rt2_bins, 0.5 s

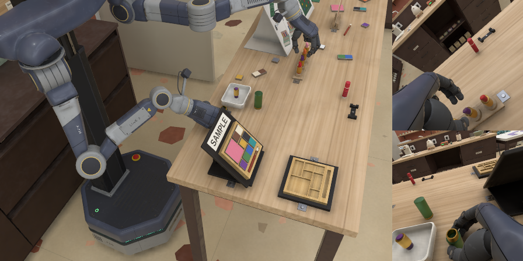R 512 65 21, 24 73 -64, 95 -31 0, 21, tips 14 28 124, 23 63 125, 6 64 125, -10 43 56, -22 42 51. L 691 419 85, 0 0 -100, -100 2 0, 31, tips 15 -24 124, 23 -70 126, 6 -70 125, -10 -40 66, -22 -39 60. Base. Camera 888 -775 896, -35 60 -72, 90 43 -8

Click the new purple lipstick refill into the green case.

0 128 128 128 128 128 128 241 128 128 128 128 128 128 128 128 128 128 128 128 128 128 128 128 127 98 128 128 128 174 128 128 128 128 128 128 128 128 128 128 128 128 128 128 128 128 128 128
